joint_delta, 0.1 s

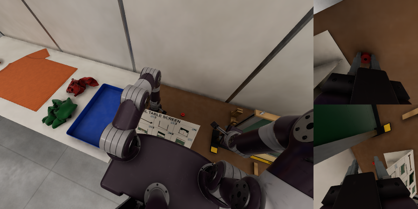R joints 11 -15 46 143 1 -26 89, 307 -239 1066, 52 -11 -85, -83 16 -53, 50. L joints 1 75 18 84 -3 3 63, 421 195 755, 0 0 -100, 88 -48 0, 29. Torso joints 827. Base. Camera 5 24 1686, 47 18 -86, 35 -93 0

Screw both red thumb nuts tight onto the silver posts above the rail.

R500500500500499500500500 L501473504522500501499471
